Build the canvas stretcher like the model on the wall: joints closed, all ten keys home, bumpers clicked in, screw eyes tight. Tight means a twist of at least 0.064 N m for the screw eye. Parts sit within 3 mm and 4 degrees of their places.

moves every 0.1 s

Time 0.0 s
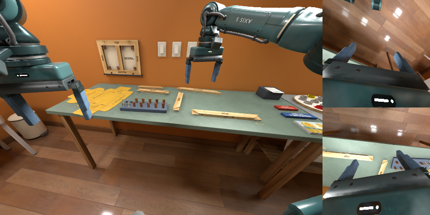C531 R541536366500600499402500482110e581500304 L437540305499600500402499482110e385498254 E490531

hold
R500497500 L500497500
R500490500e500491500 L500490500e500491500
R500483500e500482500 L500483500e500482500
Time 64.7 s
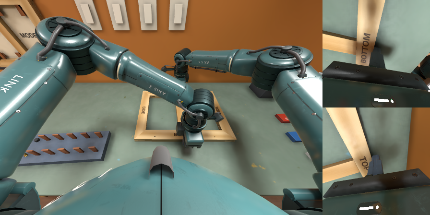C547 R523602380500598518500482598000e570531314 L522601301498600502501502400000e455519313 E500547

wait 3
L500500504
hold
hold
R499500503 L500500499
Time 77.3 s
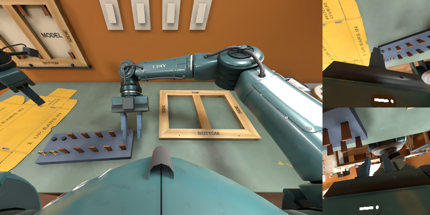C547 R476578292505559419600500506034e546531315 L392567320500600499587500450000e368528253 E500547

B497538500
B498539500
B498540500
B497541500
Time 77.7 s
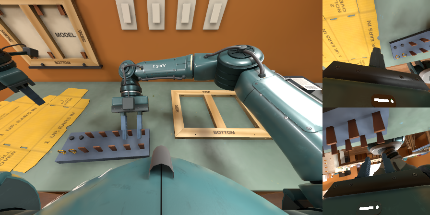C547 R476578292505559419600500506034e546531314 L392567320500600499587500450000e369528252 E500547

B497540500
B497539499
B497539499
B497538500
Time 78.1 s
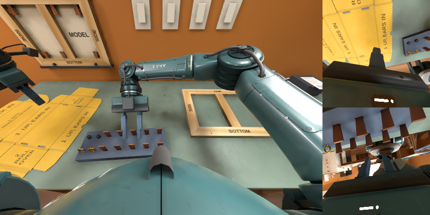C547 R476578292505559419600500506034e546531315 L392567320500600499587500450000e369528252 E500547

B498536500
B498534500
B498532500
B498529500
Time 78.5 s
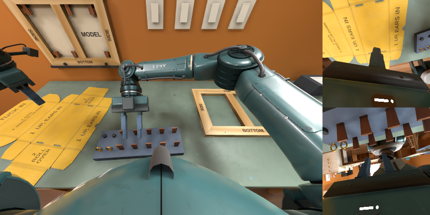C547 R476578292505559419600500506034e546531315 L392567320500600499587499450000e368528253 E500547

B498526500
B498523500
B498520500
B499517500
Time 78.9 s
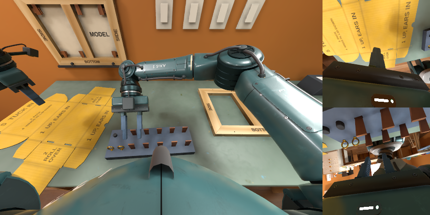C547 R476578292505559419600500506034e545531315 L392567320500600499587499450000e368528253 E500547

B499513500
B500509500
B500505499
hold
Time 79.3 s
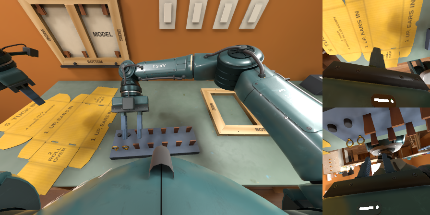C547 R476578292505559419600500506034e544531314 L392567320500600499587499450000e367528252 E500547

hold
hold
hold
R500505500
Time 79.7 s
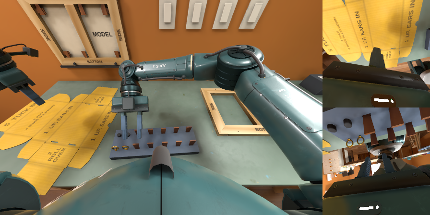C547 R476579292505559419600500506034e544531314 L392567320500600499587499450000e367528252 E500547

R500510499
R500512499
R500511499
R500507499
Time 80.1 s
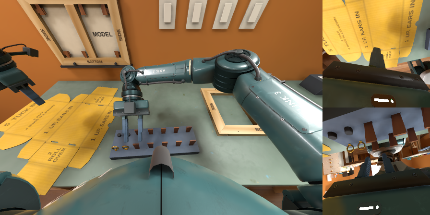C547 R476583292505559419600500506034e544533315 L392567320500600499587499450000e367528252 E500547

hold
hold
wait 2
R502507501499500500495
R504515501
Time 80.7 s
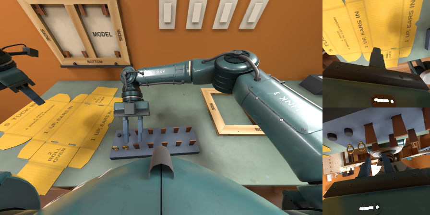C547 R477584291505558419600500506029e544534315 L392567320500600499587500450000e367528252 E500547

R503518501
R501515500
R500510500
hold
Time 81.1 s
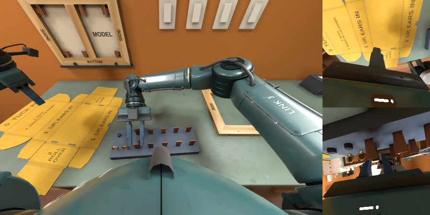C547 R478590292505558419600500506029e544538315 L392567320500600499587499450000e367528252 E500547

hold
R499499500500500500471
hold
R500500500
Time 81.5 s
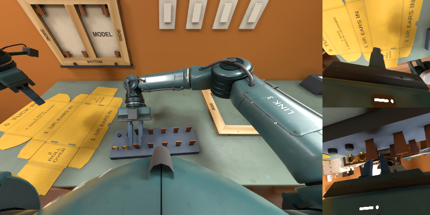C547 R477590292505558419600500506020e544538315 L392567320500600499587499450000e367528252 E500547

hold
hold
hold
R500490500 L511502498497498502534
R501478500 L523505496494495503500
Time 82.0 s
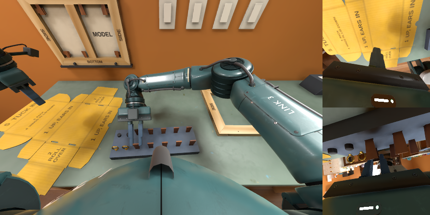C547 R477589292505558419600500506019e544537315 L394567320499600498587500451001e367527253 E500547

R502468500 L536507494490493505500
R504464501501501500500 L544509492487491506500
R508463504502502500500 L553511490485490506500e521476543
R516466507504504501500 L559511489483488506500e528475548
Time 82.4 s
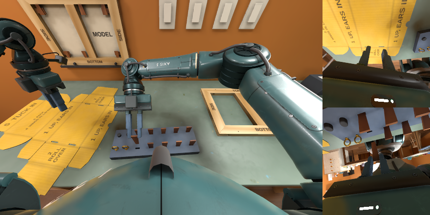C547 R479575292504560420600500505019e548529315 L411571317492598480592500462034e373519267 E500547

R528474513507508500500 L561511489482487506500e534479551
R540482519511512500500 L562511489482487505500e538487551
R550492524514514499500 L562510489482488504500e541493548
R555500526515515498500 L563510489481488503500e543499545
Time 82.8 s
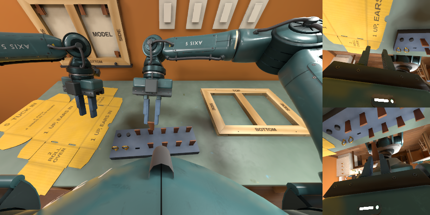C547 R495567300492571430599501489019e569518312 L436575312490588454598500479034e388512288 E500547

R558504527515516497500 L563510489481487502500e544505541
R559505528515516496500 L563509489481487501500e543510536
R559504528515516495500 L559508490483488500500
R559504528515516494500 L553507492485489500500
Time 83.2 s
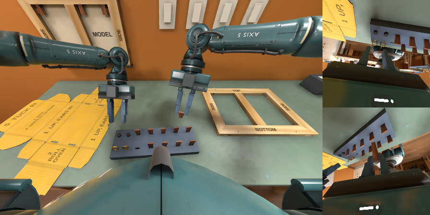C547 R519569311482585450594501466019e594513302 L462579308498573431600500497034e407516304 E500547

R559504528515517493500e542493467 L542505494488491499500
R560504528514516493500e537495467 L531504496491494499500
R560503528514516492500 L517502498495496499500
R561504528513516490500
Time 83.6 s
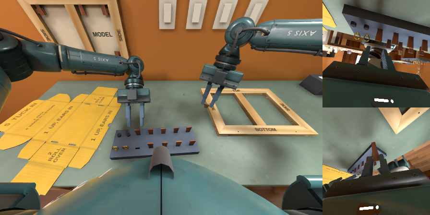C547 R544571323481595473583501445019e611511288 L476581306505562422600500506034e416521309 E500547

R561503527512517489500
R562503527512516489500
R563503528512516488500e515503479
R563502528511516488500e511502483
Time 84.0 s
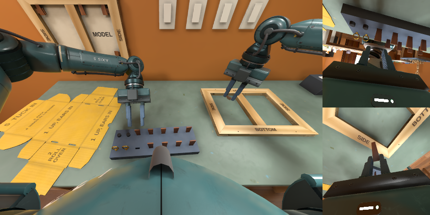C547 R570572335493600494568500427019e619513278 L476580306506563422600500507034e415521309 E500547

R563501527510517487500e508502488
R564502526509517486500e506502492
R564502526508517486500e504507497
R564501526508517485500e502509501
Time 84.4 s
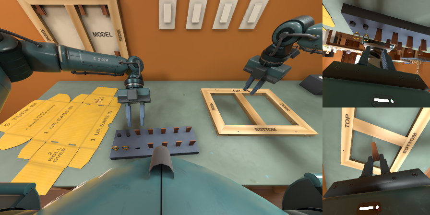C547 R597573346511599507549500413019e622515274 L476580306506563422600499507034e415521309 E500547

R564501526507516485500e499506506
R564500526506516484500
R564501525505517484500e493506515
R563502524504517484500
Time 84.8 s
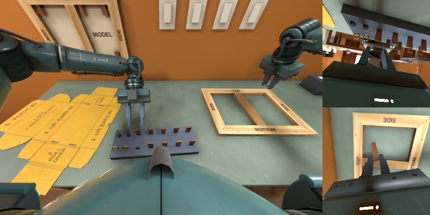C547 R624574356534594509526500404019e621518277 L476581306506563422600499507034e415522309 E500547

R562503524503516484500
R560505523502515484500
R548516518501512486500
R534527514501509490500
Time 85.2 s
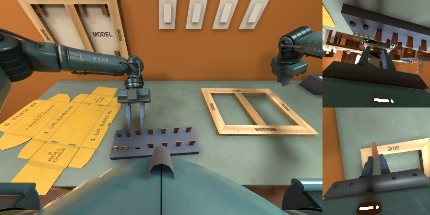C547 R646575363553585503507499400019e614522288 L476580306506563422600500507034e415521309 E500547

R518530508501505494500e490521516
R506527504e497520508
R500517502e499510503
R499507501e499503502
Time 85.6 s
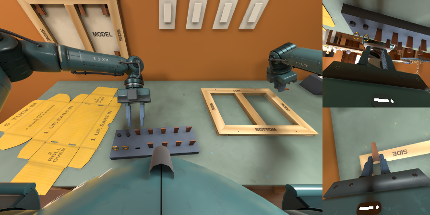C547 R653587366559581500500500400019e612529292 L476580306505563422600500507034e415521309 E500547

hold
hold
hold
L500507498500501501495
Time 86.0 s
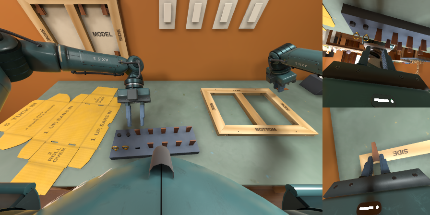C547 R653587366559581500500500400019e612529292 L476580306506563422600500507034e415521309 E500547

L499513496
L499516496
L500514499500500501500
L501509500
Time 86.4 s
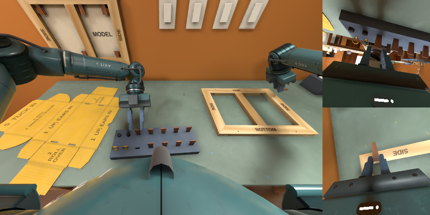C547 R653587366559581500501500400019e612529293 L476586305504562422600501506029e416524310 E500547

L500503500500500500500
hold
L500500500500500500471
hold
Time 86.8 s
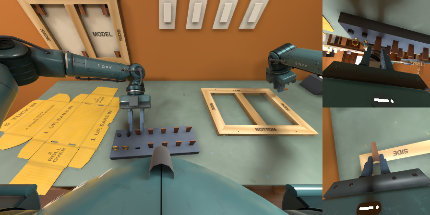C547 R653587366559581500501500400019e612529292 L476587305504562422600501506023e416525310 E500547

L500500500
hold
hold
hold
R498493500 L500490500
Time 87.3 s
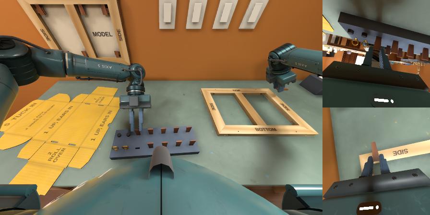C547 R653587366559581500501500400019e612529292 L476587305504562422600501506019e416525310 E500547

R494487500 L500479500
R480494500 L500469501
R466509501 L500466500e498481495
R462521501 L500468501e499482495
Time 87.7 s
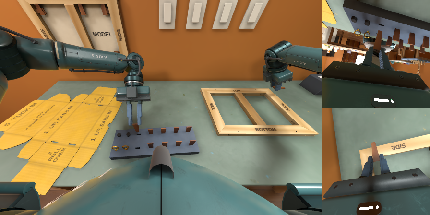C547 R645586366559581501501500400019e612527292 L476576305504563422600501506019e415519309 E500547

R467527501 L500474500e500486496
R479527500 L500485500
R490521500
R498512500 L500499500
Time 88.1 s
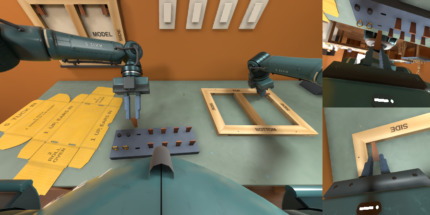C547 R636595366559581500500500400019e610530294 L476569305504563422600501506019e415515307 E500547

hold
R500500500500501500500
hold
R500500500500500500500
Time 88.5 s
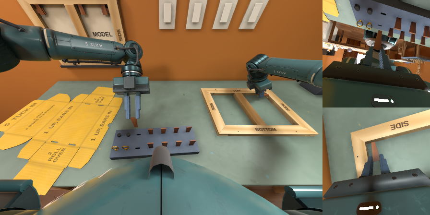C547 R635597366559581500500500400019e609530295 L476568305504562422600501506019e415515307 E500547

hold
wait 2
R501507502500499500509
R503514503500497500500
R504516503
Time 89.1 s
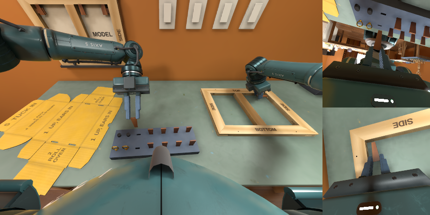C547 R636601367559581501503500400020e609532295 L476568305504562422600501506019e415515307 E500547

R504511501
R502506500500500500509
hold
hold
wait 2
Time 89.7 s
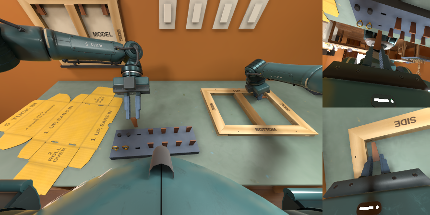C547 R637603367559581501503500400020e609533296 L476568305504563422600501506019e415515307 E500547

R503502500
R506502500
R509502500
R509502500
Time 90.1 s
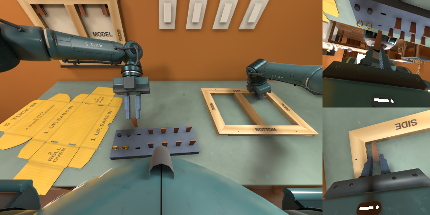C547 R639603368559581501503500400020e609534296 L476568305504563422600501506019e415515307 E500547

R506502500
hold
R502502500
hold
